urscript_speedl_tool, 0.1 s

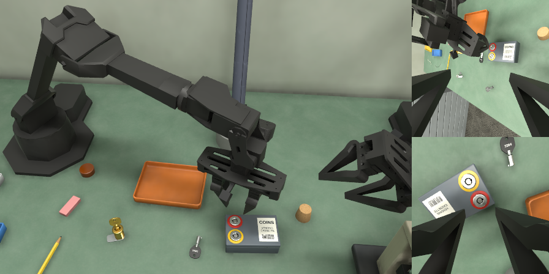R 58 564 394, 0 100 0, -89 0 45, 34. L 191 410 316, -66 70 28, 73 68 1, 66. Camera 654, 0 70 71, 100 0 0

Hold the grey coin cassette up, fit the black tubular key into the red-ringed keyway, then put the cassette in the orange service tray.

speedl(in_tool([0.000, -0.011, 0.009, 0.05, 0.00, 0.00]), a=5) # right
rq_move(124) # right
speedl(in_tool([0.000, 0.000, 0.000, 0.00, 0.00, 0.00]), a=5) # left
rq_move(0) # left
